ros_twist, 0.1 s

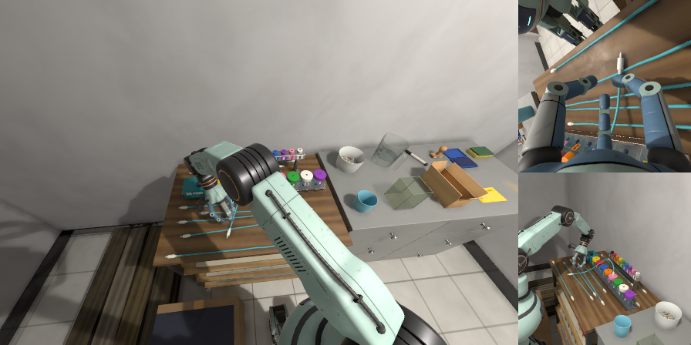R 387 291 879, -50 -34 -80, 67 43 -60, 27, tips 0 -21 147, 19 11 147, -19 11 146. Base. Head -6 50. Camera 47 202 1552, 64 -7 -77, -11 -99 0

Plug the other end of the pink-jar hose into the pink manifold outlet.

twist: {linear: {x: -0.022, y: 0.017, z: -0.001}, angular: {x: 0.04, y: -0.11, z: 1.29}}
gripper: {position: 0.027}
thumb: {thumb_x: 0.000, thumb_y: 0.000, thumb_z: 0.000}
index: {index_x: 0.000, index_y: 0.000, index_z: 0.000}
middle: {middle_x: 0.000, middle_y: 0.000, middle_z: 0.000}
cmd_vel: {linear: {x: 0.000, y: 0.000}, angular: {z: 0.00}}
head: {pan: 0.00, tilt: 0.00}
